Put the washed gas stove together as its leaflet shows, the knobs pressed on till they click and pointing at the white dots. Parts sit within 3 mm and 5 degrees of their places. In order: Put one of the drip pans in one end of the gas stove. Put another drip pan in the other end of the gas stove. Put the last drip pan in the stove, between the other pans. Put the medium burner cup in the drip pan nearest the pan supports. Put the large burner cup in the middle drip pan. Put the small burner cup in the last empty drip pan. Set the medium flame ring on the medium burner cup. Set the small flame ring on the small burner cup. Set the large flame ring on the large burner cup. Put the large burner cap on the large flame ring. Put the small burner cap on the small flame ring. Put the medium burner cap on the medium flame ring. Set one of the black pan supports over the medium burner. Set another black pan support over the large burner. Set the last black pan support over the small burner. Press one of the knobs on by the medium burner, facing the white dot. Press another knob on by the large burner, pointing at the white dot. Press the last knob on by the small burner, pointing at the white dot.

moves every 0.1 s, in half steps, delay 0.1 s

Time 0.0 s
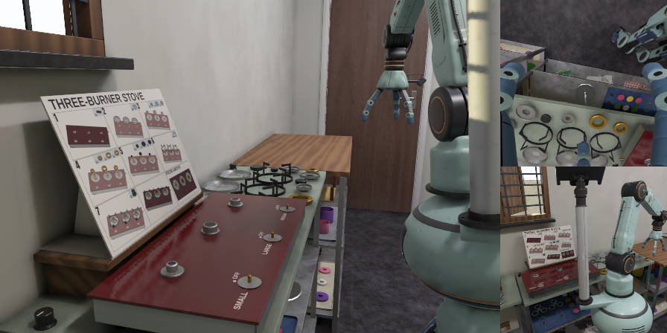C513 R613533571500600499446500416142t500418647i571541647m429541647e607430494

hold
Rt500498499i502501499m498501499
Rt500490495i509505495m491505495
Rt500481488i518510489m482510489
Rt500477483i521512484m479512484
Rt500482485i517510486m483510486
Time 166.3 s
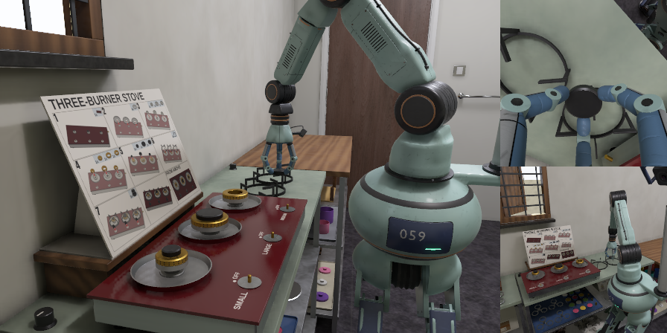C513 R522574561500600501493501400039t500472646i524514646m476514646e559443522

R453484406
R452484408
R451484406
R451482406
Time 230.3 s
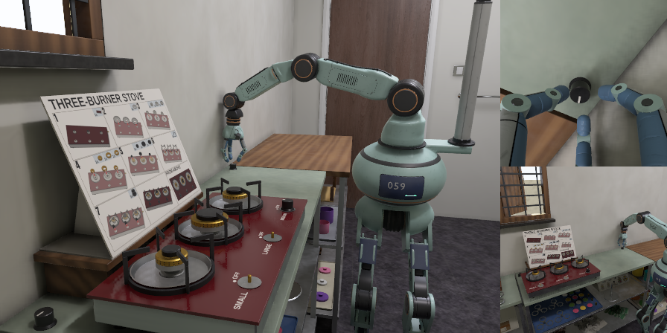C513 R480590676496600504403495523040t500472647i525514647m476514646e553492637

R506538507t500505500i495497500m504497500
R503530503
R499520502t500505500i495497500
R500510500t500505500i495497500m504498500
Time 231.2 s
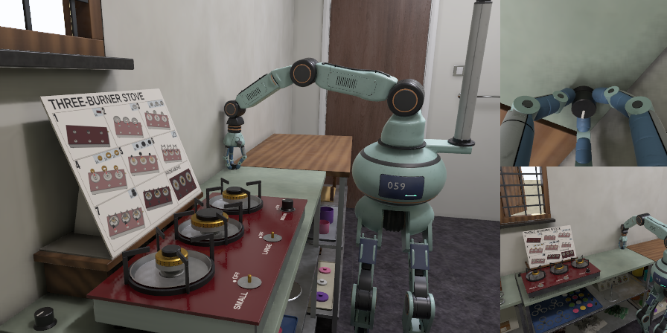C513 R481597677496600504403496523026t500480647i518510648m481511647e553496638

Rt500525485i469482477m531482478
Rm529483480
R500496500m528483480
R503482499t500523487
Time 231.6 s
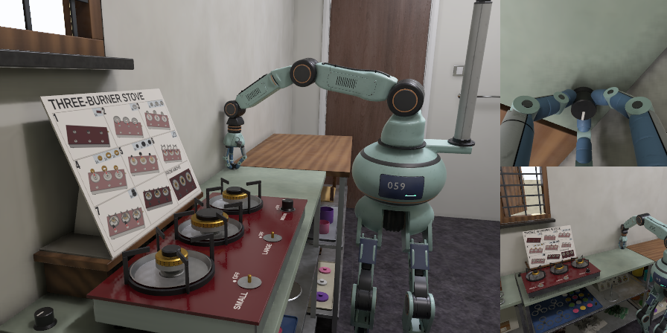C513 R481597677496600504403496523021t500482646i516510646m484510645e553496638

R510468497
R536458490
R564452480
R587454474
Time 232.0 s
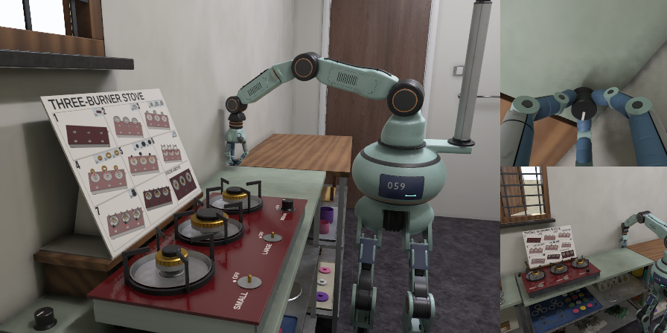C513 R484591676496600504403495523021t500482646i516510646m484510645e555488637

R597460472
R602464469
R600468469
R600468469
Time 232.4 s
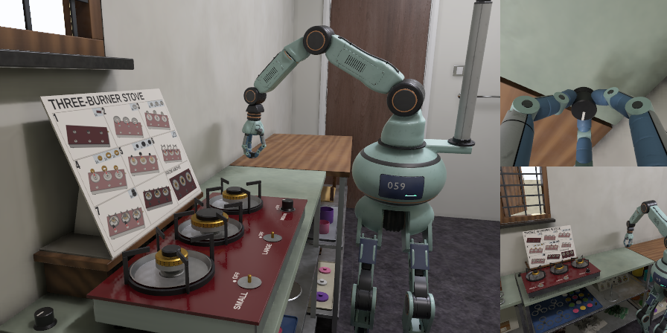C513 R504582670495600504403495523021t500482646i516510646m484510645e565465632

R604468470
R605468468
R603468467
R602468469i472481478m527482480
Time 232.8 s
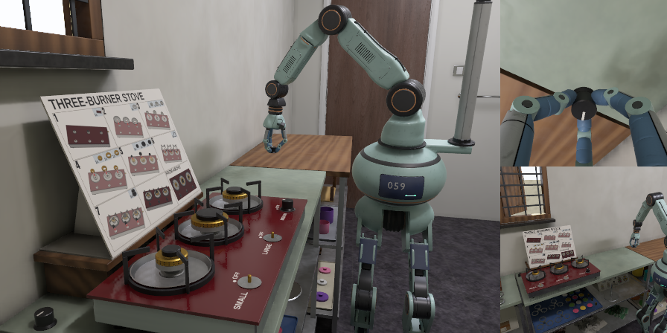C513 R530574662495600504403494523021t500482646i516510646m484510645e581445624

R602468469
R600468469
R600468470
R590472473
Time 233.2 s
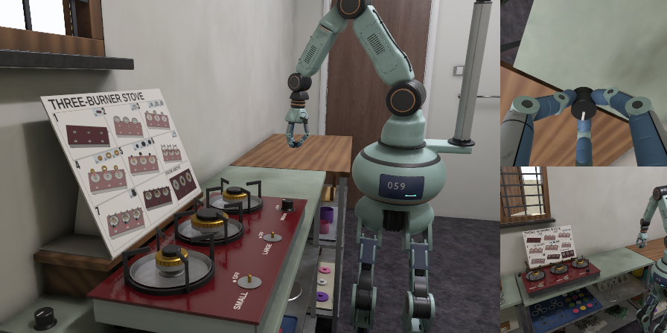C513 R552567656495600504403494523021t500482646i516509646m484510645e597434618

R578476477
R553484484
R533490492
R515496495
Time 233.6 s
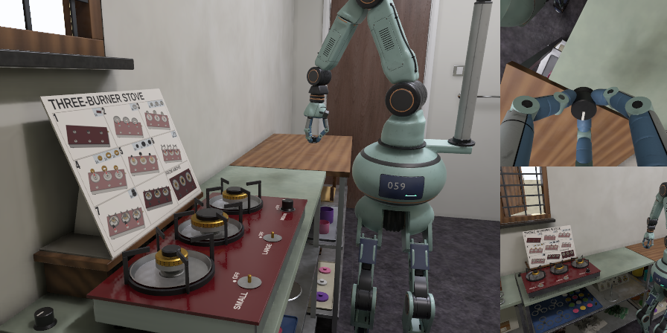C513 R566563652495600504403495523021t500482646i516509646m484510645e606430613

hold
Rm526481481
hold
hold
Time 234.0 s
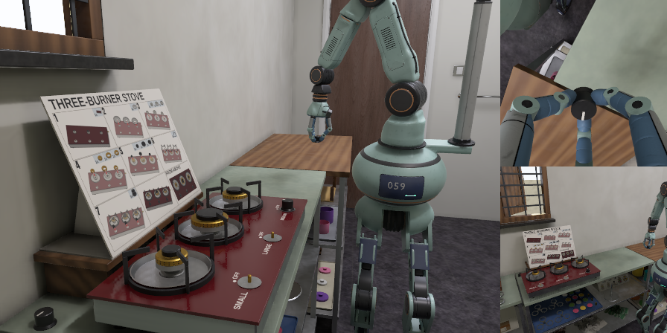C513 R568562651496600504403495523021t500482646i516509646m484510645e607429612

B503500500
B508500500
B514500500
R499498497 B520500500
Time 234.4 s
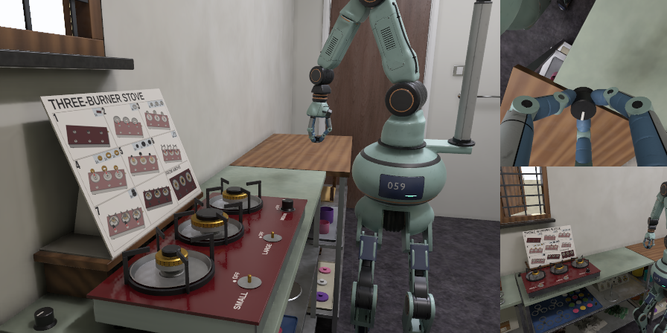C513 R567562649496600503403496523021t500482646i515509646m484510645e606429609

B525500500
B530500500
B535500500
B540500501
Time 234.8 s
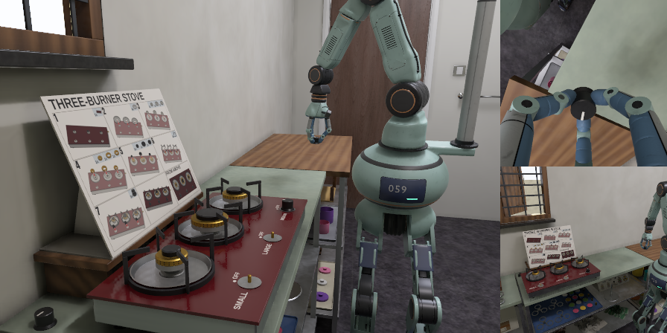C513 R565562640496600504403496523021t500482646i515509646m484510645e604429601

B544500501
B549500500
B553500500
B558500500
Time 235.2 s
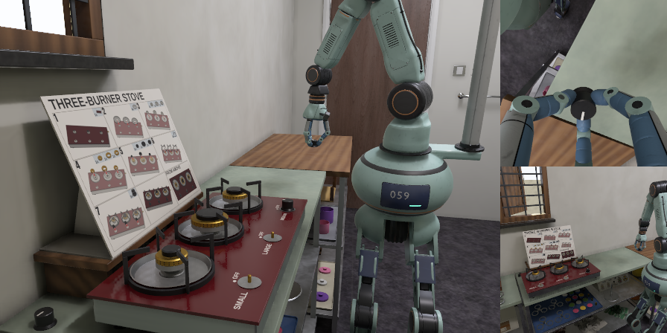C513 R560562621496600504403496522021t500482646i515509646m484510645e599429582

B560500501
B563500501
B566500500
B568500500
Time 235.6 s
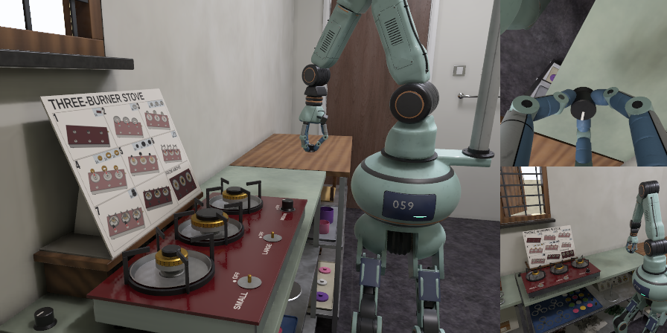C513 R553562596496600504403496522021t500482646i515509646m484510645e593429557

B570500501
Ri473481480 B571500501
B572500500
B574501500
